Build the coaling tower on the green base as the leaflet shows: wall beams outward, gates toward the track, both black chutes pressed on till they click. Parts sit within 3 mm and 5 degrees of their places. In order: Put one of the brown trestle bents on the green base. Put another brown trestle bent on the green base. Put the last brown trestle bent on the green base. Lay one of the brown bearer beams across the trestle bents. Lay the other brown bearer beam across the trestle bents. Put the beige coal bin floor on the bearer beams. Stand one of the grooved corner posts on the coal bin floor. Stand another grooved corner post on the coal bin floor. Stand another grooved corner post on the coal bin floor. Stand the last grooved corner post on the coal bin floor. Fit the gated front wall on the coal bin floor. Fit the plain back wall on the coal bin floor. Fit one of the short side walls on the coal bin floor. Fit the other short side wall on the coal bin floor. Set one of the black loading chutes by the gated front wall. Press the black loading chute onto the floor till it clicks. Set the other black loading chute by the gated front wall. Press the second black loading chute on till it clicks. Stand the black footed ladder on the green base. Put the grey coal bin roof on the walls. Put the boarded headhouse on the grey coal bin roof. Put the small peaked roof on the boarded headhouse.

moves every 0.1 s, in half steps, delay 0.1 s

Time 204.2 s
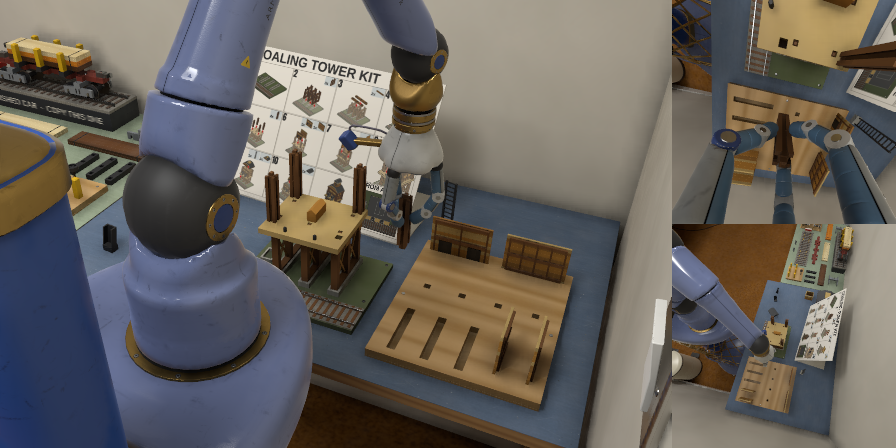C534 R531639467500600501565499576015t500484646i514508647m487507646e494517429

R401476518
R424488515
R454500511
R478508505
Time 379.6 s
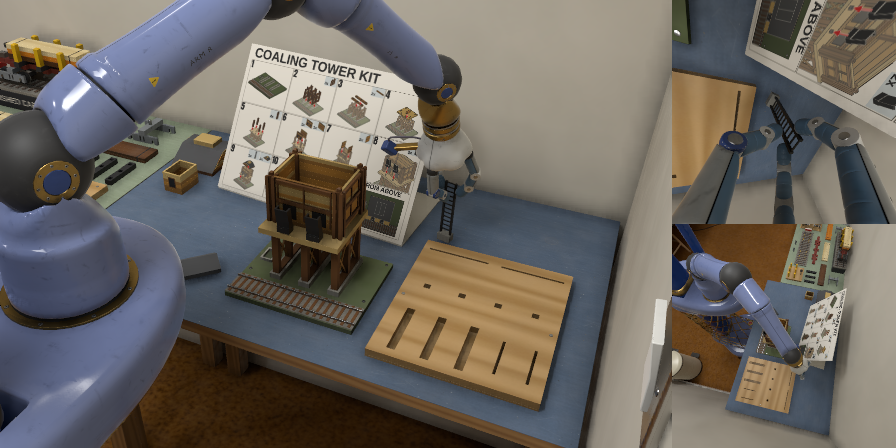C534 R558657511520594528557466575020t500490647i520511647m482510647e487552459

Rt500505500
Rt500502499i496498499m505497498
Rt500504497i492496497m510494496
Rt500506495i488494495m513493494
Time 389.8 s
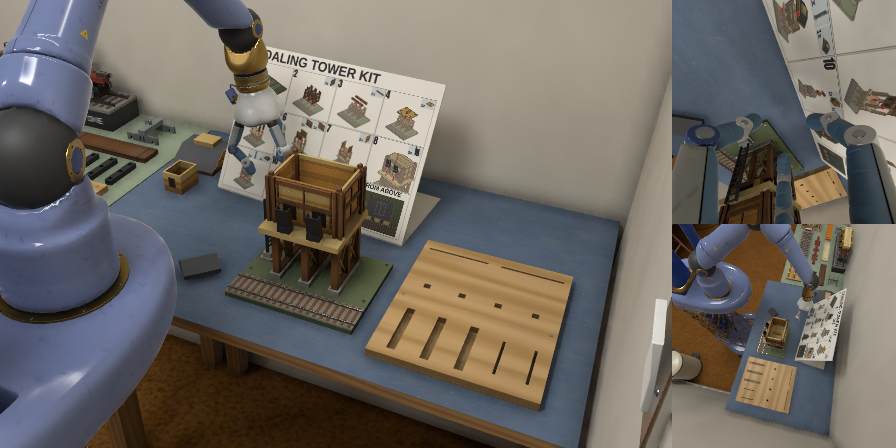C534 R476655531517598494598484515058t500463647i532519647m468519647e430540484

B506546500
B506550501
B506553501
B507552500
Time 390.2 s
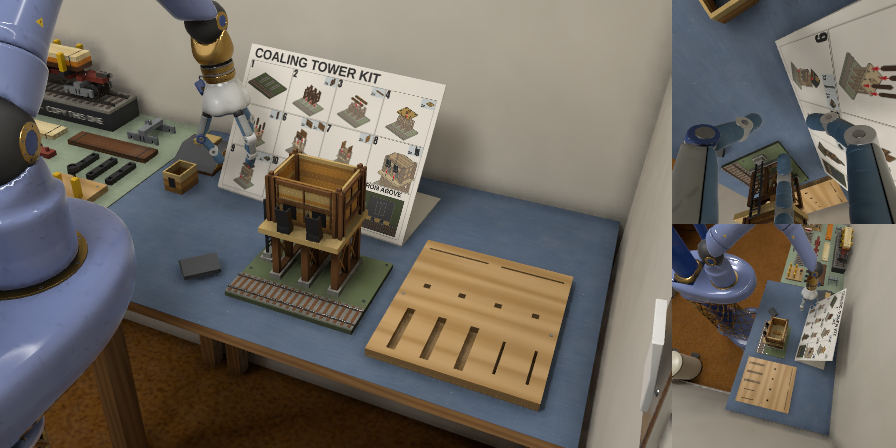C534 R460655542517598494598484515058t500463647i532519647m468519647e413540494

B507550500
B506546500
B505540500
B504532500
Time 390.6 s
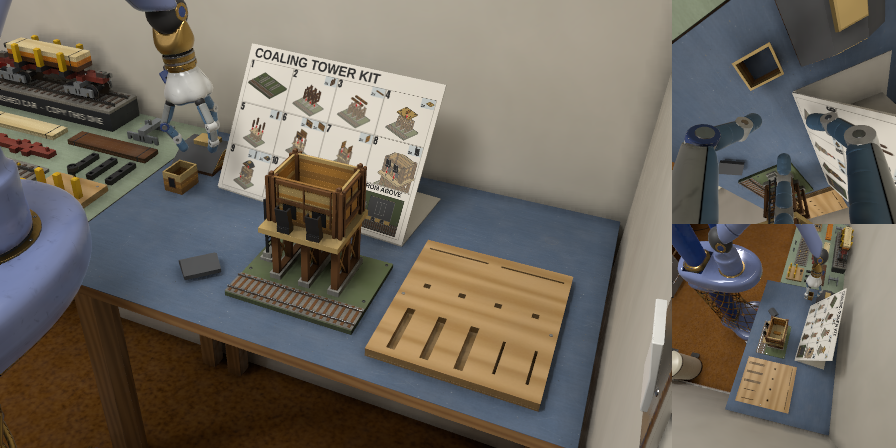C534 R441655553517598494597484515058t500463647i532519647m468519647e395540506

B502522500
B501513500
hold
hold
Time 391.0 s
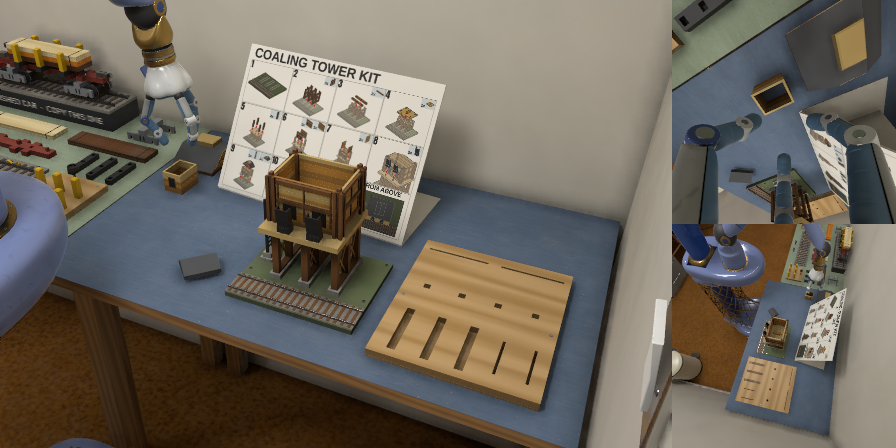C534 R432655559517598494597484515058t500463647i532519647m468519647e386540511

hold
hold
hold
hold
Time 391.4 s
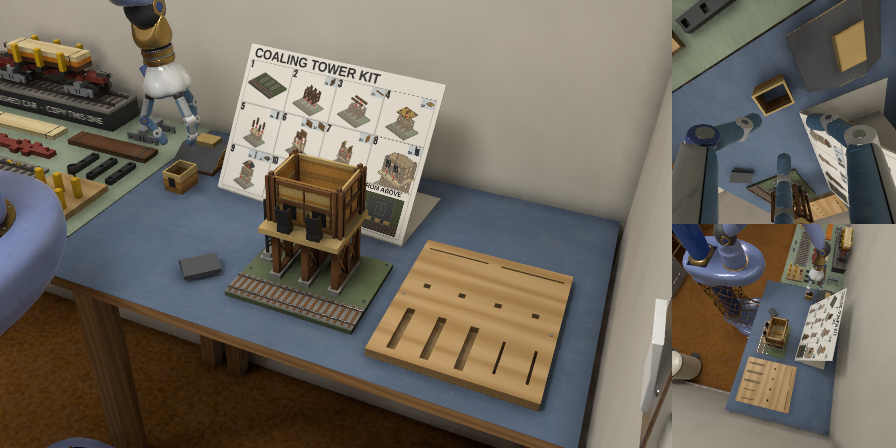C534 R431655559517598494598484515058t500463647i532519647m468519647e385540511

R503504514499494503500
R505510531500486504500
R511518555500476509500
R516524578501466515500
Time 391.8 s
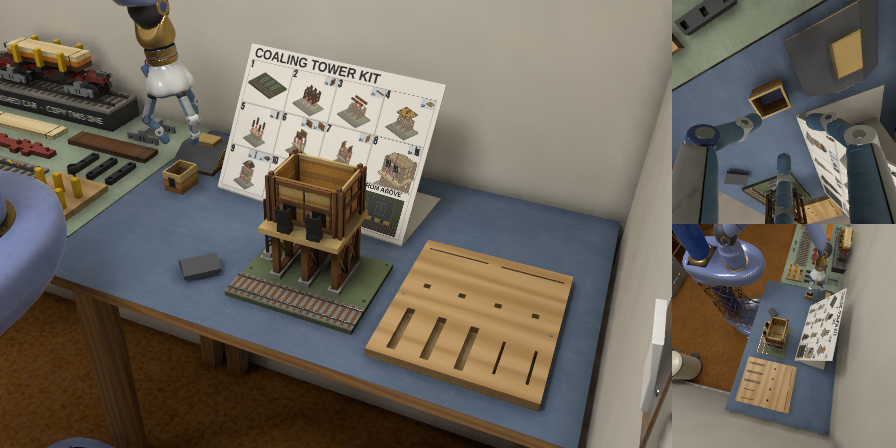C534 R432656562516599495597486520058t500463647i532519647m468519647e387542512

R519526592502460517500
R520526594502458517500
R516522578505464513500
R512516557506474511500
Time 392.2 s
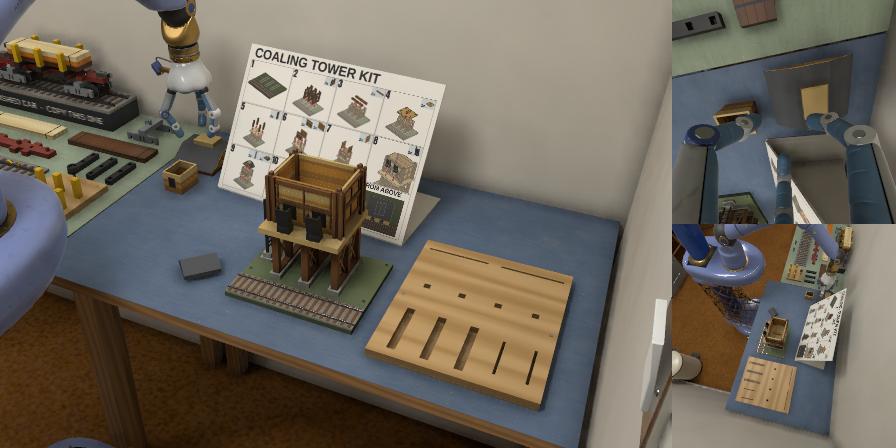C534 R436661580505600497588497547058t500463647i532519647m468519647e400559519

R507510535504484507500
R503508519504492503500
R502504508
hold
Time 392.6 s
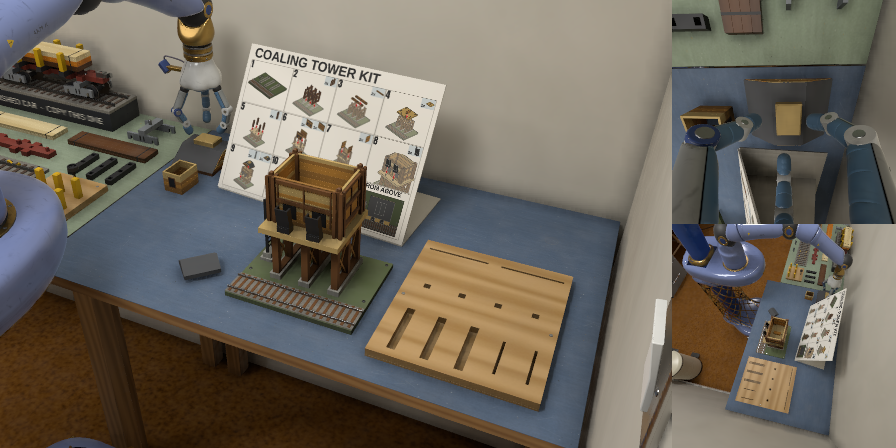C534 R437664589500600499581500558058t500463647i532519647m468519647e405571521

hold
hold
hold
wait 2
R502512504
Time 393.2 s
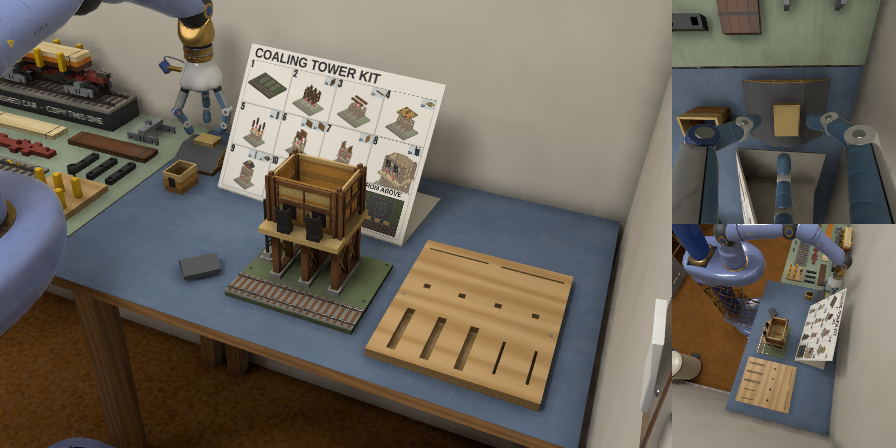C534 R438664589500600500581500558058t500463647i532519647m468519647e405571521

R501526506
R501532506
R501532502501498502500
R500526500
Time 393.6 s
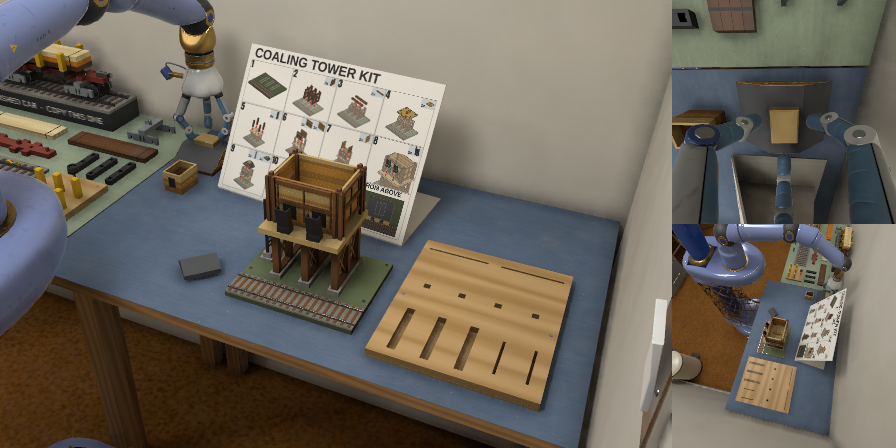C534 R438669590500600500581500558058t500463647i532519647m468519647e406576521

R501514502
R500506500
hold
hold
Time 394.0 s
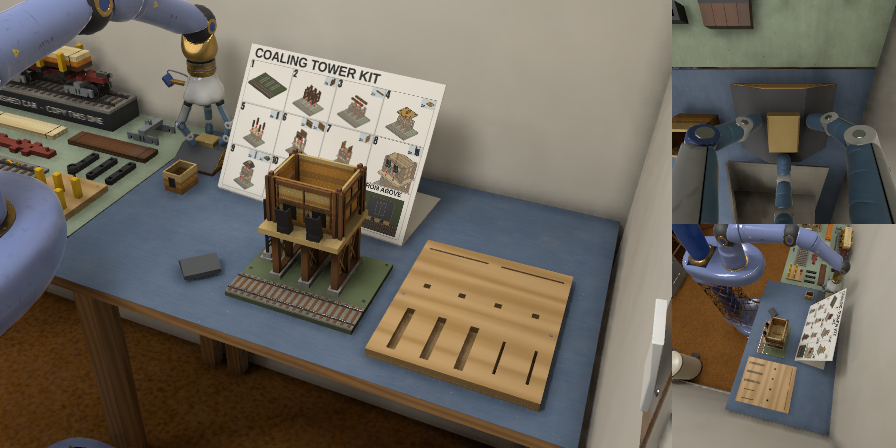C534 R438672590500600500581500559058t500463647i532519647m468518646e406579522

Rt500505500i495497500m504498500
hold
Rt500505500i495497500
Rt500505500i495497499m504498500
Rt500505500i495497499m504498500
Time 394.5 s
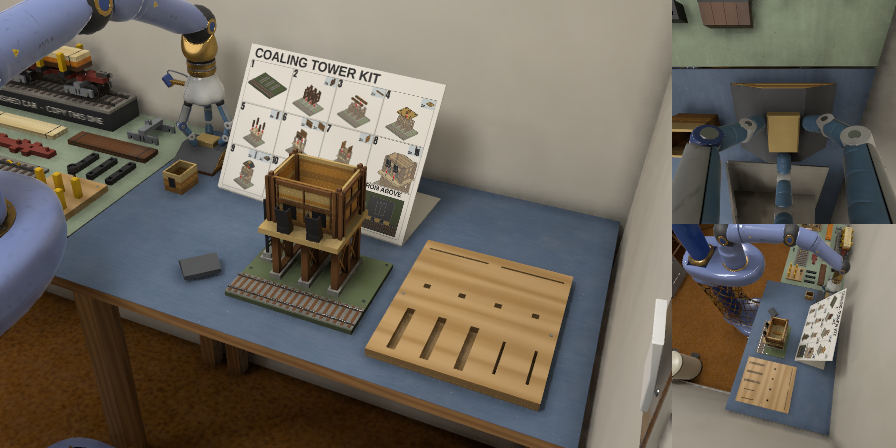C534 R438672590500600500581500559050t500468647i528516647m470517646e406579522

Rt500505500i495497500m504498500
Rt500501500i496497500m504498500
Ri501500500m504498500
Rt500504498i496497498m503498499
Rt500509497i491494496m508495497
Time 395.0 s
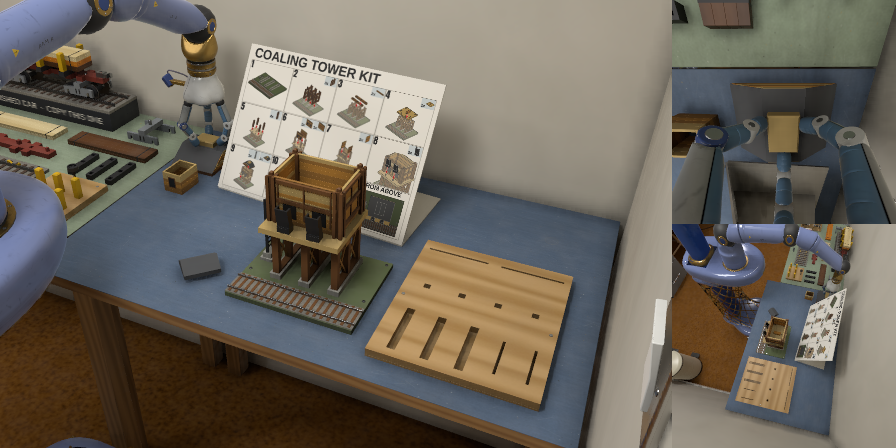C534 R438672590500600500581500559042t500471647i524514647m474515646e406579522

Rt500513496i485491494m512493495
R500502500m512493495
R500496500
R500488500t500511496
R500482500
R500482500
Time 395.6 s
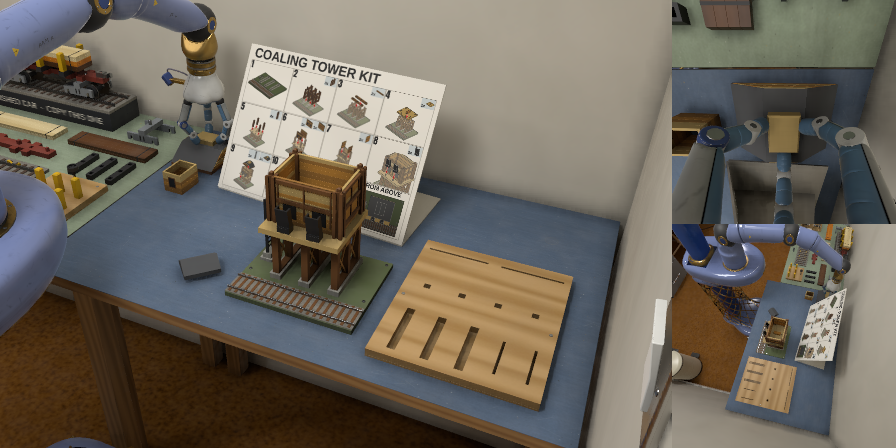C534 R438671590499600500581500559039t500473646i522514646m475515646e406578522

R500486500
hold
hold
hold
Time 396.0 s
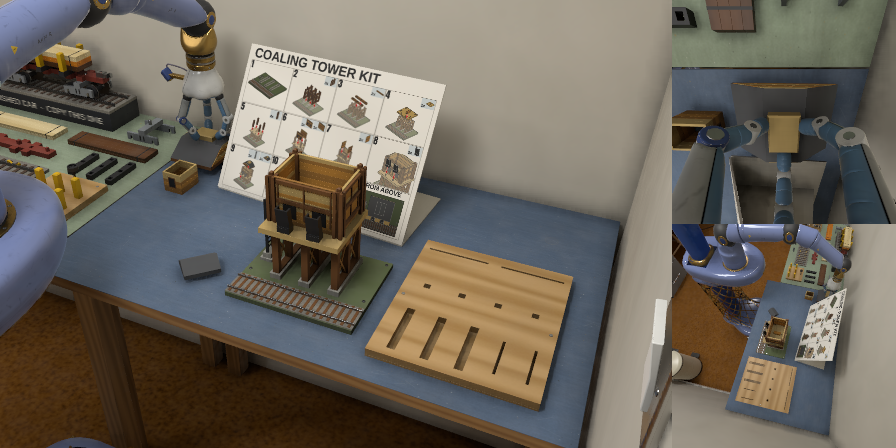C534 R438669590499600500581500559039t500473646i522514646m475515646e406576521

R499482498i488490494m512493496
R500460496500502500500
R498430488500506500500
R497404477500512500500
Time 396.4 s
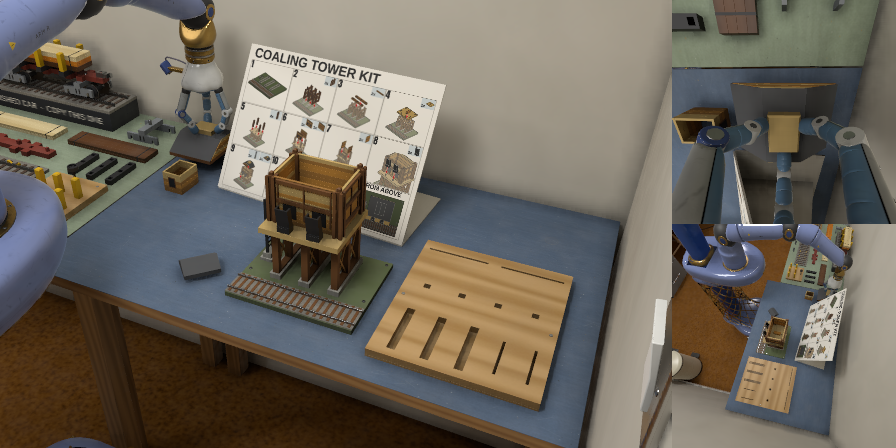C534 R438663590500600501582500558039t500473646i523514646m475515646e406573521

R498392458497522499500
R500390439497532499500
R501402420498542501500
R505414405498550501500
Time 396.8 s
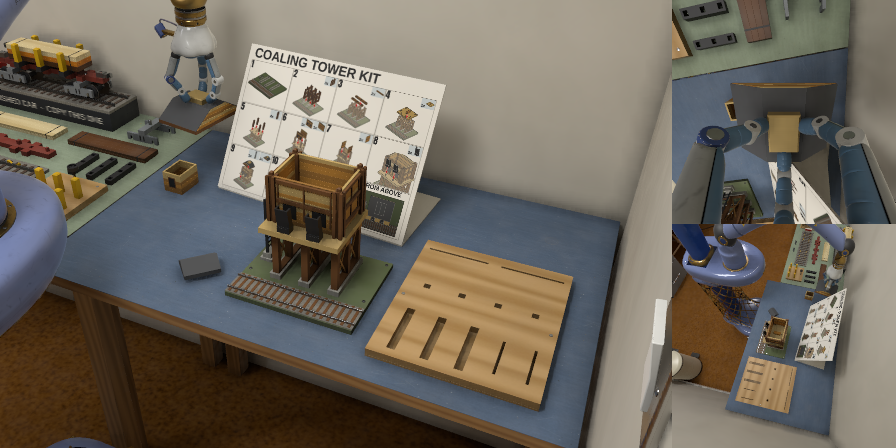C534 R437640580500600501591499541039t500473646i523514646m475515646e402550514

R512426394498556501500
R520438388498558501500
R530448385498560501500
R536456384496562502500
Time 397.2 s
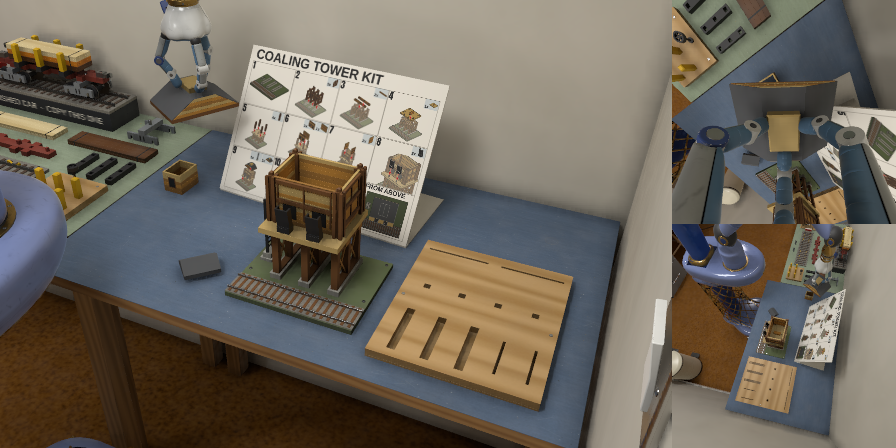C534 R440625556500600502600500500039t500473646i523513646m476514646e397528498

R543464383496562502500
R550470384497562499500
R557476384497560499500
R564480390498554501500
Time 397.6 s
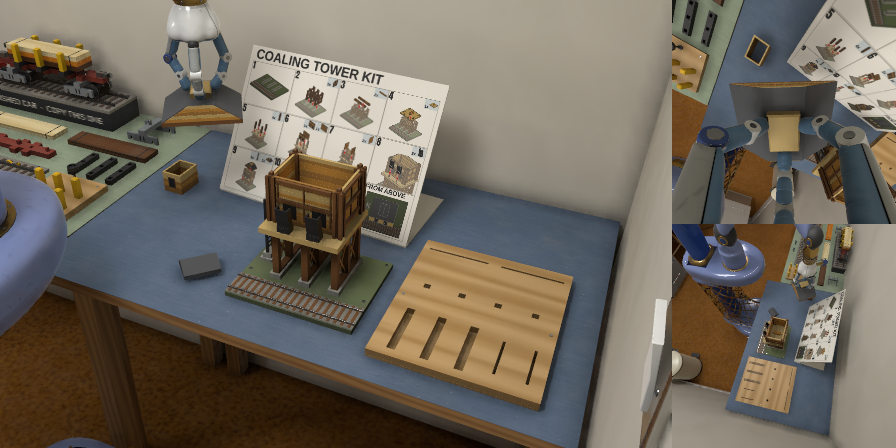C534 R449618531501600502589500455039t500473646i523513646m476514646e394517484

R571484393498550501500
R577486397498544501500
R584488402498536501500
R589492406497528499500
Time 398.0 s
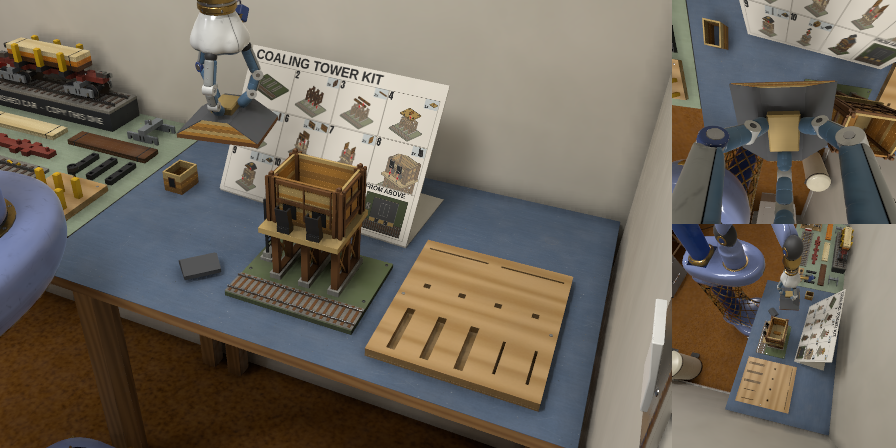C534 R465614507500600501568501427039t500473646i523513646m476514646e398514476

R593496415499516498500
R590498426499506498500
R576504442
R558508460
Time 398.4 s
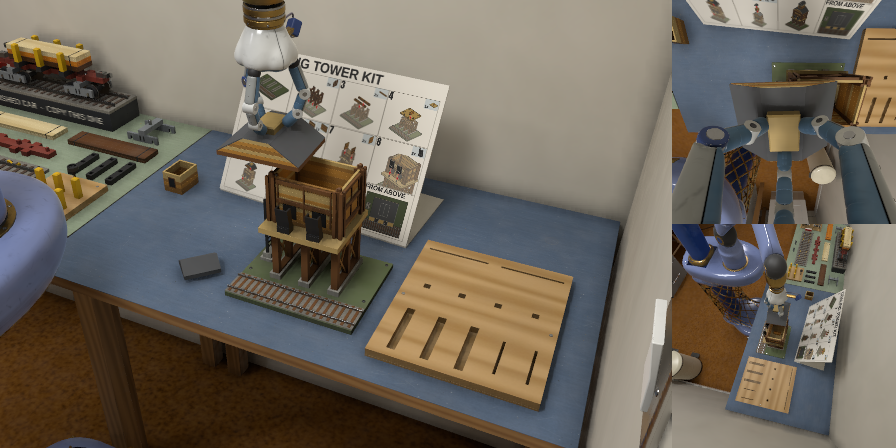C534 R484614489500600501559500420039t500473646i523513646m476515646e409517475

R536510479m510493496
R516510492
R505506497
hold
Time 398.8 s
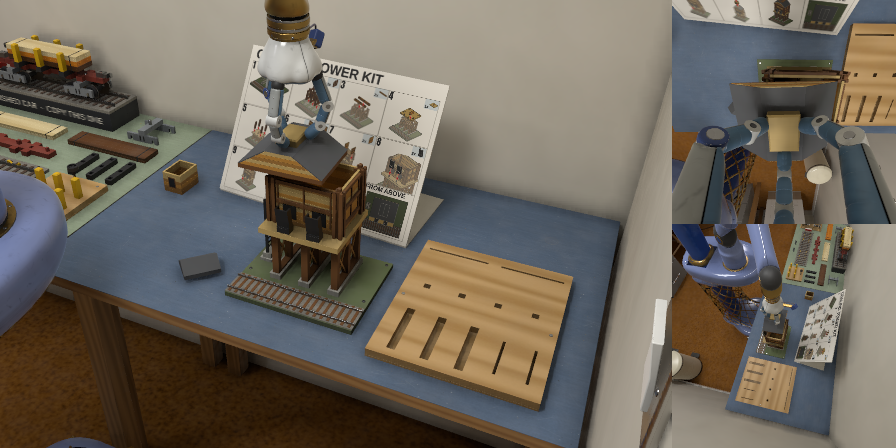C534 R491616485501600500560500420039t500473646i523513646m476514646e415521475

hold
hold
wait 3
R513500502500502500500
R524502503
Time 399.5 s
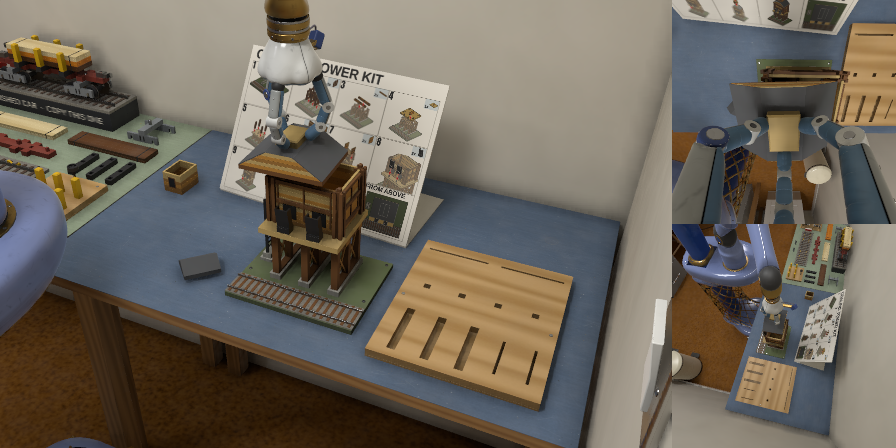C534 R491616485501600500560500420039t500473646i523513646m476514646e415521475

R533506503498504501500
R534504505498506501500
R527502504
R517502502
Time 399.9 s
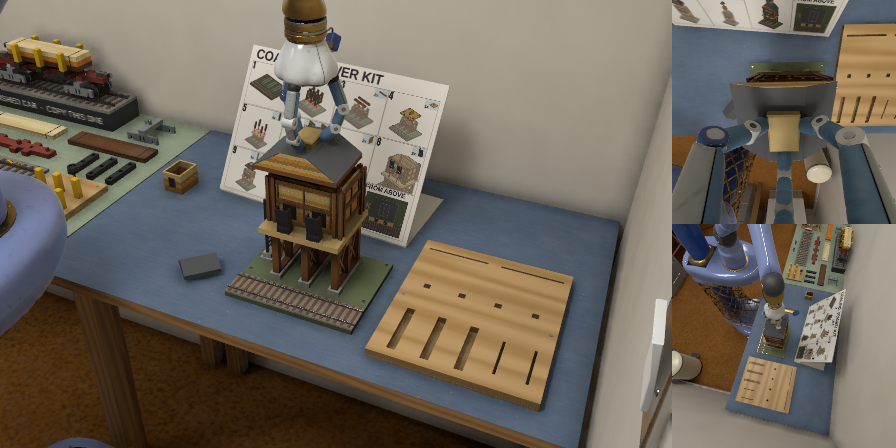C534 R497617485500600499557499418039t500473646i523513646m476514646e421526478

R506500499500500500500
hold
Rt501512496i487490494m509492496
hold
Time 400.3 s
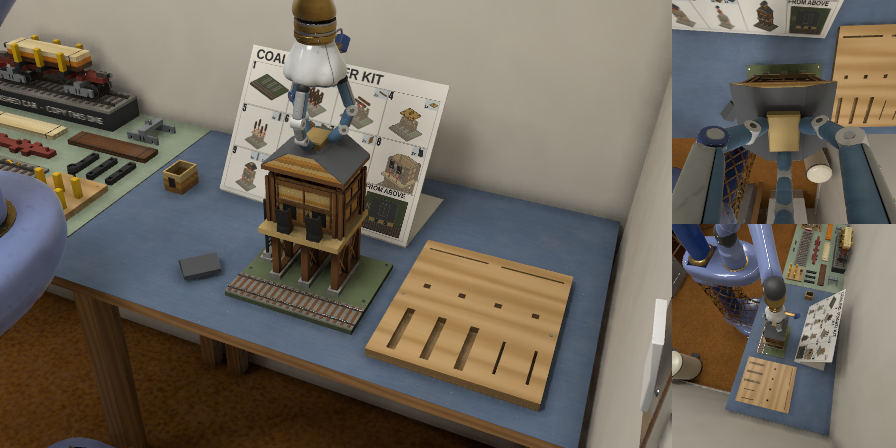C534 R500617486500600499557499418039t500473646i523513646m476514646e423527478

R500500500
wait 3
R500500500
R500502500
R500504500500498500500
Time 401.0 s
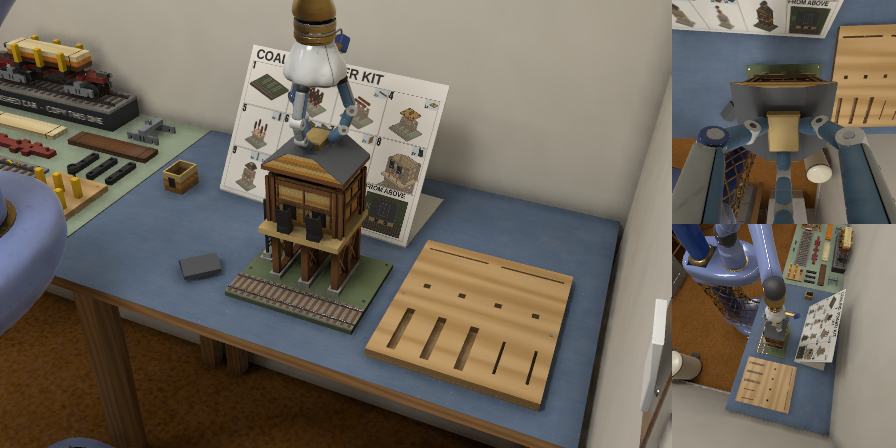C534 R500618486500600499557499418039t500472647i523513646m475514646e423527478

R500506500t501512495m509494496
R500506500
R500506500
R500506500
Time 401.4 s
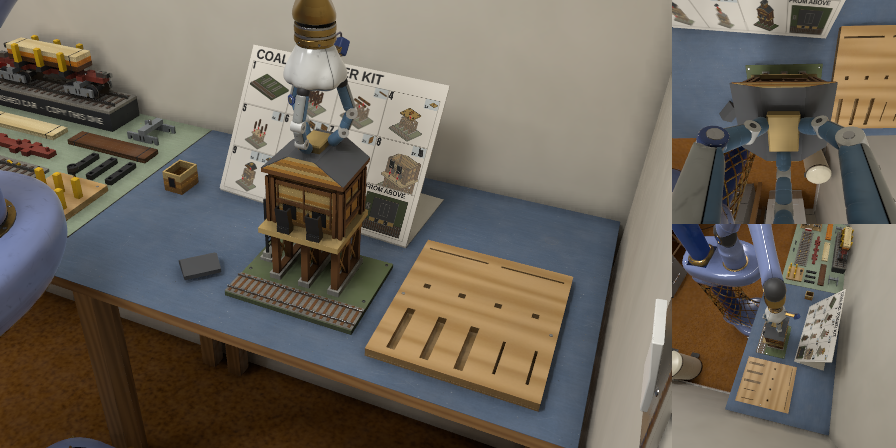C534 R500619486500600499557499418039t500472646i523513646m475514646e423528478

R500506500
R500506500
hold
hold
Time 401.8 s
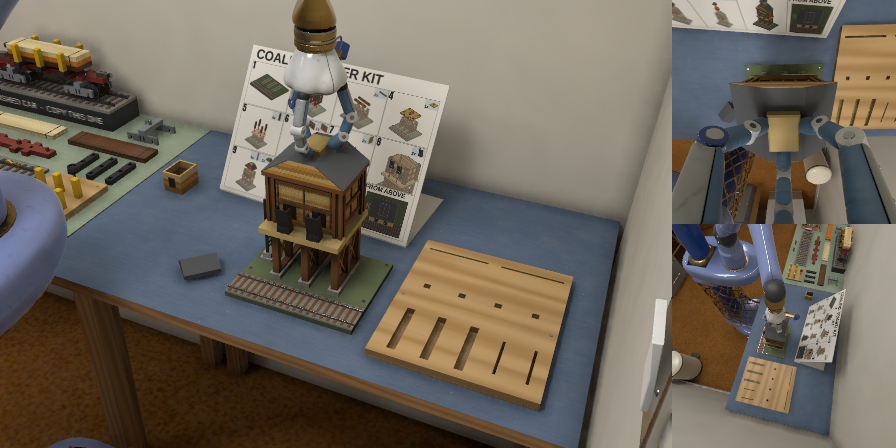C534 R500621486500600499557499418039t500473646i523513646m475514646e424528478

R500498500
hold
Rt500506498i493494497m505497498
Rt500499500i499500500m501500500
Ri501500500m499500500
Rt500499500i501501500m499501500
Rt500499500i502501500m498501500
Rt500498500i502501500m498501500
Rt500494500i507503500m495503500
Ri506503500
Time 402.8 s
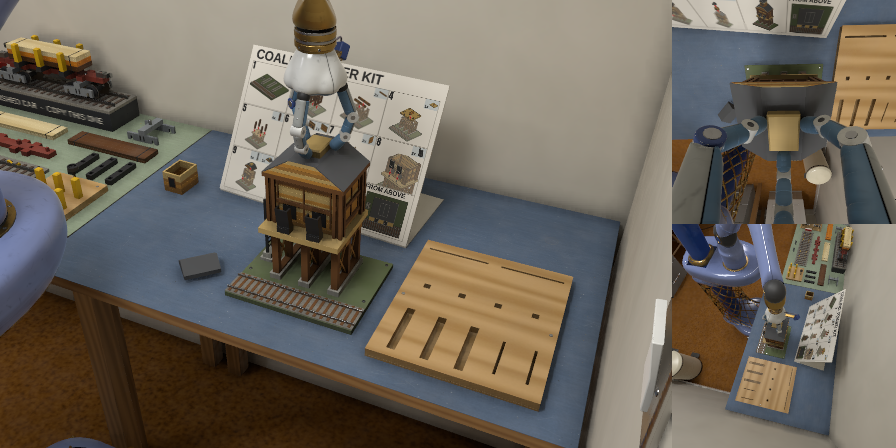C534 R500620486500600499557499418044t500469647i525515647m473515646e424528478

hold
hold
R500490500m500500501
R500472500
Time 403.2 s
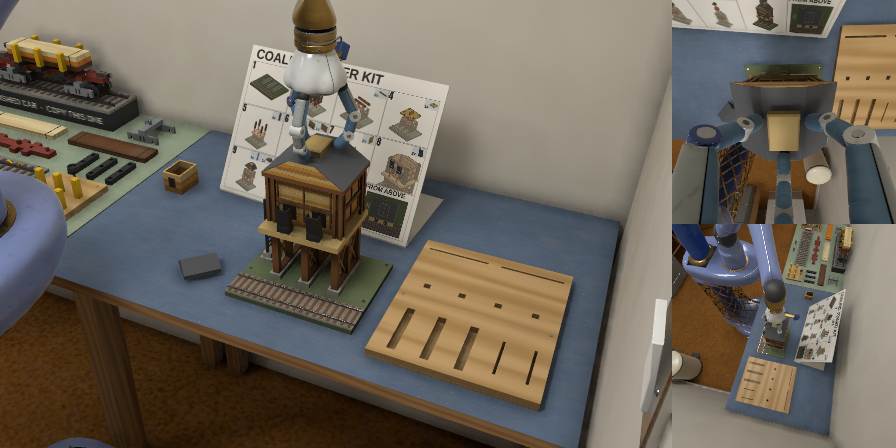C534 R500620486500600499557499418055t500464647i531518647m469518646e424528478

R489462510
R471460531500498500500
R448482556498492501500
R429516576498482501500
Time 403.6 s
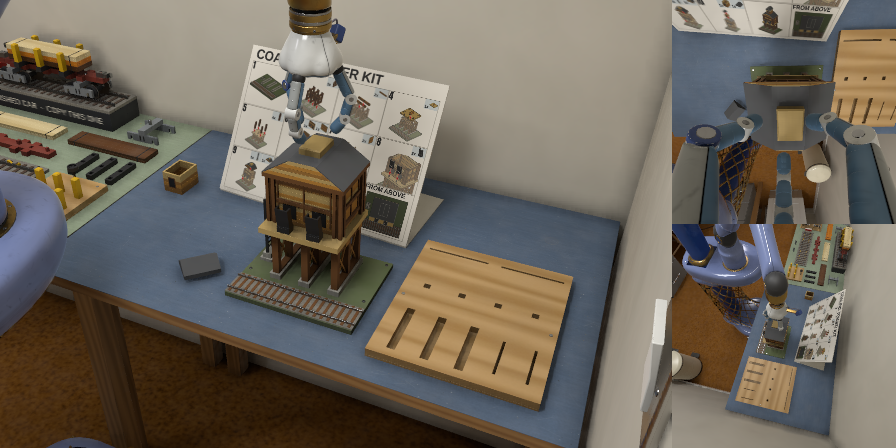C534 R497613489500600499558499419056t500464647i531518647m469518647e420525478

R420542585500474500500
R418552586501472502500
R417558584501468502500
R419560583501466502500
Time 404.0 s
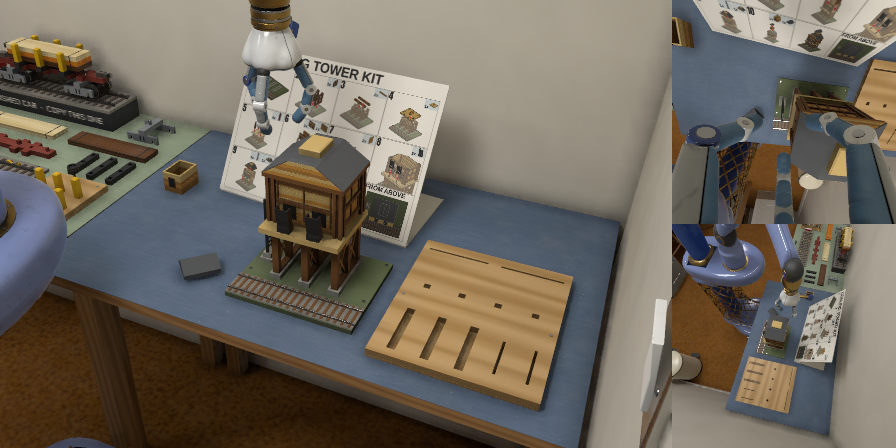C534 R481621507500600499571499430056t500464647i531518647m469517647e411523483

R418562581500464500500
R419564578502464499500
R421564577503464501500t500495500i504503500m495503500
R421566577501464502500t500494500i505503500
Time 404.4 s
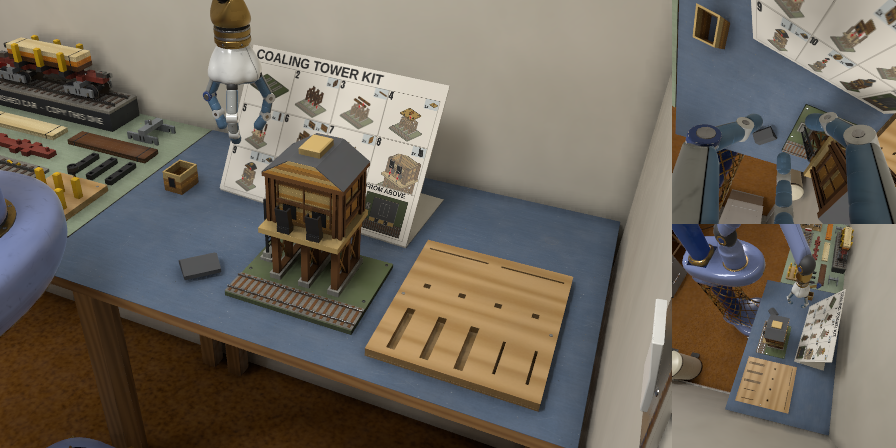C534 R463634525500600499587499451056t500464647i531518647m469517647e405525491

R421566577500464500500
R420566576502462499500
R419568574503462501500
R423568572503464501500m499501500
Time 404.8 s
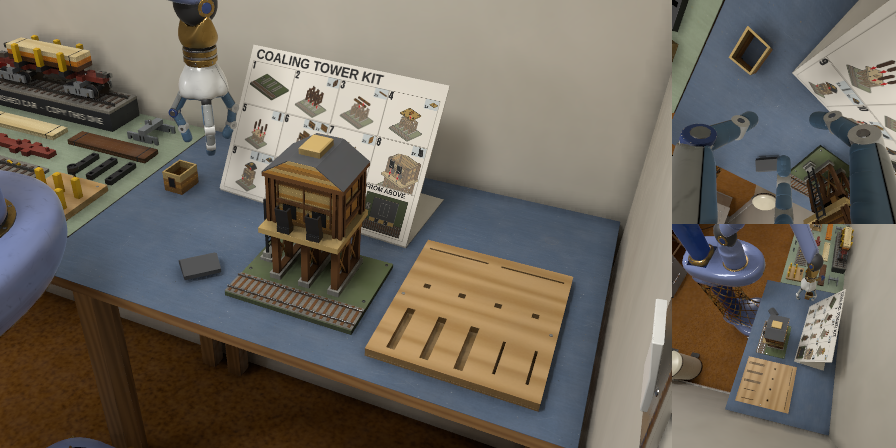C534 R446650543500600499598499478066t500458647i536521647m465520647e402533501

R431560563503468501500
R445546549503474501500
R465532532502484499500
R481520519502492499500
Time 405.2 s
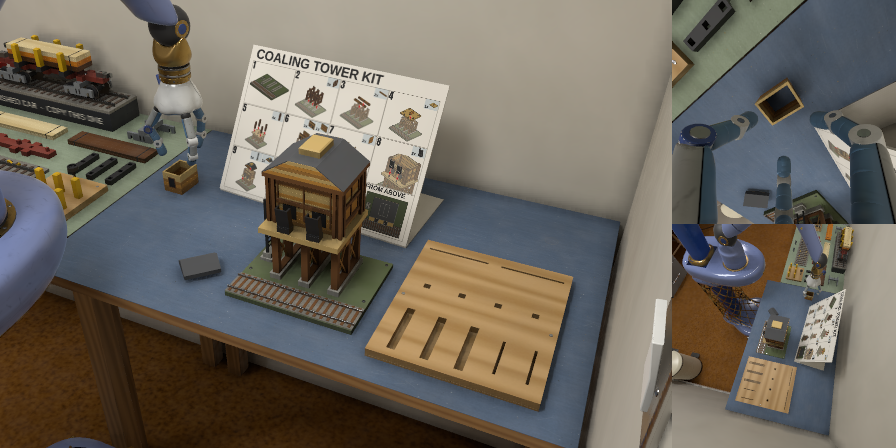C534 R431663557500600499600500502067t500458647i536521647m464521647e398542510

R491510509503496501500
hold
hold
R500498500500500500500
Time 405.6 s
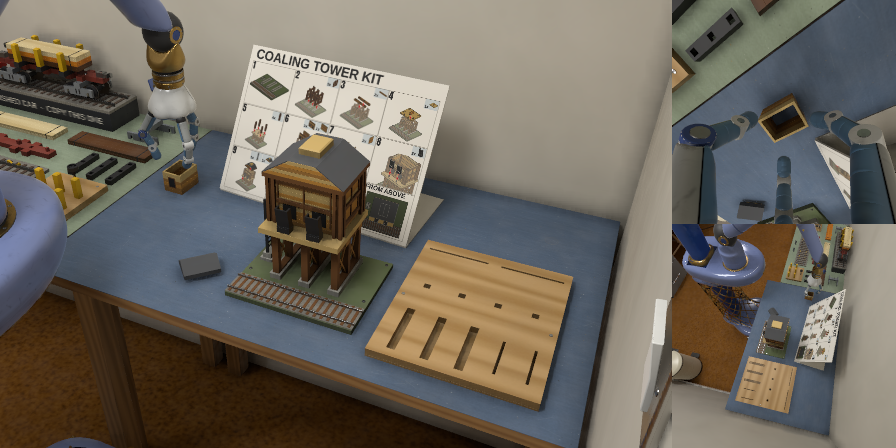C534 R428666559500600500600500506067t500458647i536521647m464521647e397544512

hold
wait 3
R502516499
R502530499
R501538502
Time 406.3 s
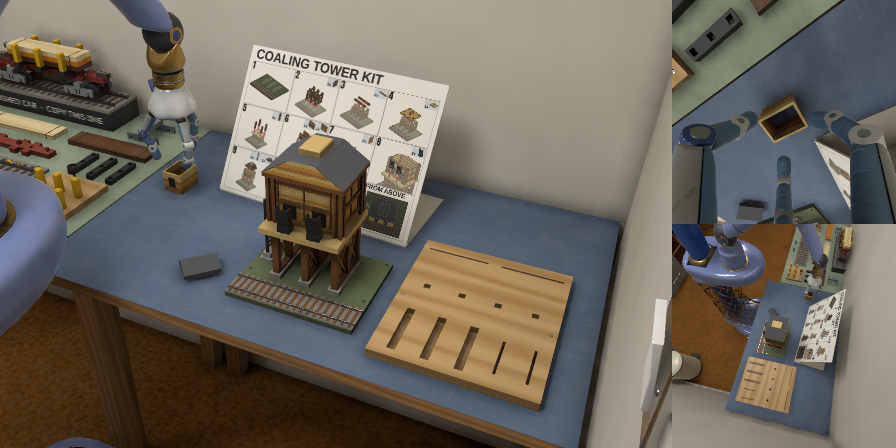C534 R428667559500600500600500506067t500458647i536521647m464521647e397545512

R500538500
R500528500
R500518500
hold
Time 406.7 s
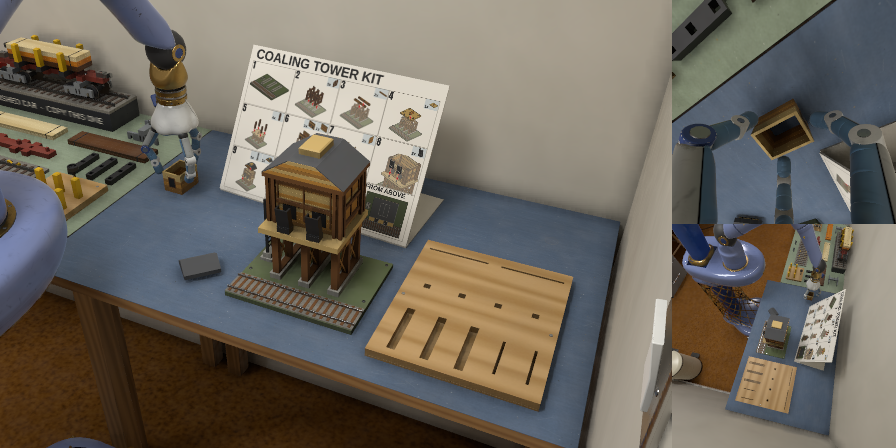C534 R428675560500600500600500507067t500458647i536521647m464521647e399550515

hold
hold
Rt500503500i497498500m503498500
R500500500t500505500i496497500m505497500
Rt500505500i496497500
